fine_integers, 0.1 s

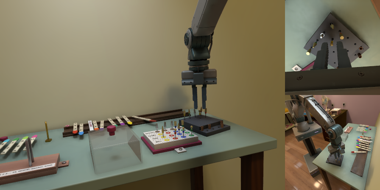R 685 98 72, 0 0 -100, -15 -99 0, 15. Camera -25 176 232, 97 16 -16, 15 -99 -8
68545,9780,7196,-31325,2285,-8,1550

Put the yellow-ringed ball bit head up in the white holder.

68444,9806,5414,-31322,2293,6,1549
